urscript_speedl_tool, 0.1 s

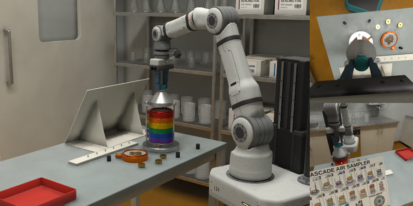R 30 345 2007, -1 100 -1, -61 -1 -79, 38. Base. Camera 621, 0 20 98, 100 0 0

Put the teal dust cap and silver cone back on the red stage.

speedl(in_tool([-0.003, -0.001, 0.026, 0.00, 0.00, 0.00]), a=5)
rq_move(190)
set_base([0.000, 0.000, 0.00])
